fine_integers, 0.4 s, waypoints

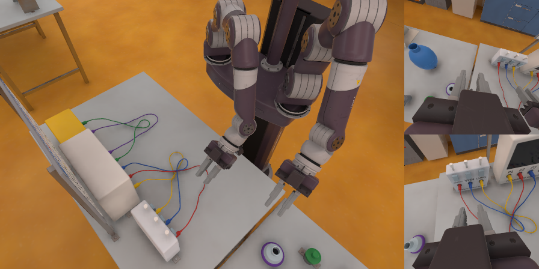R 460 149 188, 76 -1 -65, -1 -100 1, 28. L 425 385 314, 74 7 -67, 9 -100 0, 28. Base. Camera 745 424 966, -42 -42 -80, -73 68 2
45951,14860,18755,28492,-39,13017,2770,42460,38512,31365,-28353,-1349,-12607,2771,0,0,0

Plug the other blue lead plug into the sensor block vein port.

done
